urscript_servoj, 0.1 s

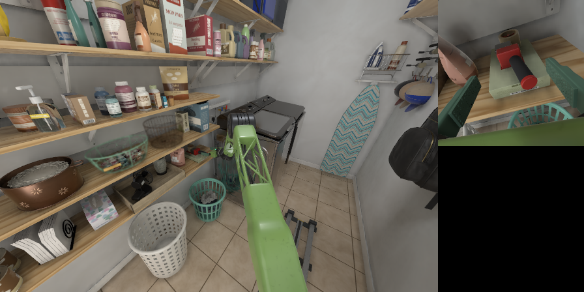R joints 5 59 85 120 53 32, 1156 79 115, 73 63 -26, 65 -76 -1, 104. Torso joints 605. Base. Camera 30 178 782, 86 -16 -48, -18 -98 0
servoj([0.0801, 1.0345, 1.4862, 2.0958, 0.9170, 0.5578])
rq_move(0)
set_torso([0.605])
set_base([0.000, 0.000, 0.0000])

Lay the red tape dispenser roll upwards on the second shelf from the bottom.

servoj([0.0761, 1.0357, 1.4782, 2.0895, 0.9031, 0.5651])
